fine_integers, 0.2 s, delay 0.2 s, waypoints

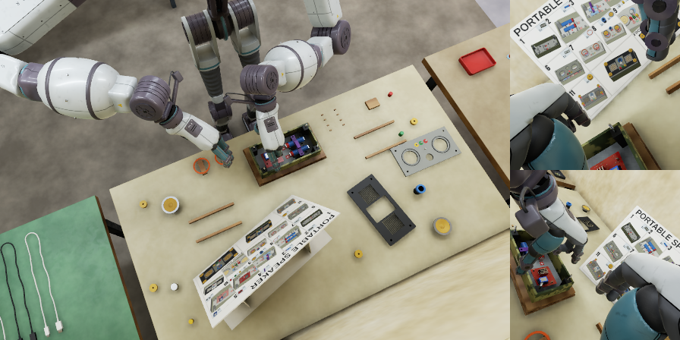R 440 -236 193, -1 0 -100, 82 57 0, 119, tips 21 -14 152, 30 130 154, 6 130 155. L 486 -59 101, 1 0 -100, -100 1 -1, 82, tips 22 11 152, 22 -129 153, 8 -54 93. Base. Camera 861 -262 1185, -29 12 -95, 41 91 -1
43973,-23590,19264,-14567,-27735,-5,11900,2131,-1354,15192,2992,12962,15359,576,13029,15450,48637,-5944,10087,-22084,22291,-80,8198,2155,1072,15222,2204,-12918,15293,827,-5413,9318,0,0,0

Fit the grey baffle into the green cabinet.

44027,-23640,19232,-14705,-27703,42,11900,2125,-1344,15195,2996,12954,15362,572,13021,15453,50809,96,12610,-22088,22304,-35,5704,2169,-808,15355,2136,-11346,15491,825,-5410,9324,36,-36,2
